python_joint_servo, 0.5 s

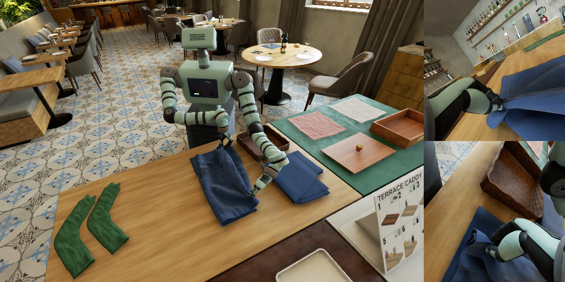R joints 77 -3 -73 85 88 -101 24, 321 169 52, 26 -41 -88, -18 87 -46, 1, tips 13 34 103, 18 47 104, 3 48 104. L joints 41 23 33 62 76 -83 -18, 632 377 54, 24 -38 -90, -91 23 -34, 0, tips 15 -38 105, 19 -48 107, 5 -38 101. Torso joints 243. Base. Camera 1245 401 853, -75 -24 -62, -26 96 -6
right.servo_j([1.337, -0.050, -1.275, 1.487, 1.536, -1.761, 0.423])
right.gripper.move(0.001)
right.move_thumb(0.013, 0.034, 0.103)
right.move_index(0.018, 0.047, 0.104)
right.move_middle(0.003, 0.048, 0.104)
left.servo_j([0.714, 0.397, 0.571, 1.082, 1.327, -1.447, -0.323])
left.gripper.move(0.000)
left.move_thumb(0.015, -0.038, 0.105)
left.move_index(0.019, -0.048, 0.107)
left.move_middle(0.005, -0.038, 0.101)
torso.move(0.243)
base.move(0.000, 0.000, 0.000)

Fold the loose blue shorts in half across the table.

right.servo_j([1.406, -0.078, -1.342, 1.450, 1.567, -1.693, 0.433])
right.gripper.move(0.000)
right.move_thumb(0.018, 0.065, 0.084)
right.move_index(0.016, 0.025, 0.092)
right.move_middle(0.004, 0.038, 0.099)
left.servo_j([0.707, 0.408, 0.596, 1.055, 1.367, -1.448, -0.364])
left.move_thumb(0.018, -0.074, 0.081)
left.move_index(0.014, -0.017, 0.090)
left.move_middle(0.004, -0.033, 0.098)
